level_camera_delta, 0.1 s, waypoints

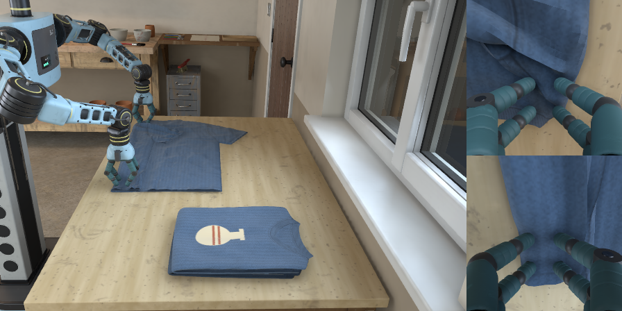R -342 649 1207, 0 100 0, 100 0 3, 20, tips 19 -18 131, 19 18 131, -19 18 131, -19 -18 131. L -386 650 1795, 0 100 0, -100 0 -3, 19, tips 19 18 131, 19 -17 131, -19 -17 131, -19 18 131. Base. Camera 1450, 1 41 91, 100 -3 0

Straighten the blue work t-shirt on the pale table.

R494501500499499501501t500499499i500501500m500500500r500500500 L496501503500500500501t500500500i500500500m500500500r500500500 B500500500
